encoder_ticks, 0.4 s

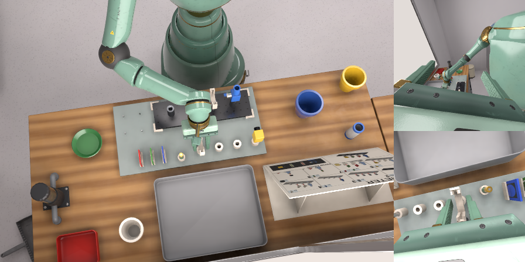R joints 33 41 -45 89 54 -87 -95, 514 -329 74, 36 -16 -92, -40 -92 0, 32. L joints 51 41 -25 109 -69 86 -97, 381 103 523, -26 -96 -7, -87 26 -42, 110. Torso joints 413. Base. Camera 794 -536 1367, -25 17 -96, 54 84 1
2424,2509,1535,3063,2662,1053,967,32,2632,2518,1761,3292,1261,3022,940,110,413,0,0,2048

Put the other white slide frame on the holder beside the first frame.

2425,2514,1538,3070,2671,1048,968,0,2632,2518,1761,3292,1261,3022,940,110,413,0,0,2048
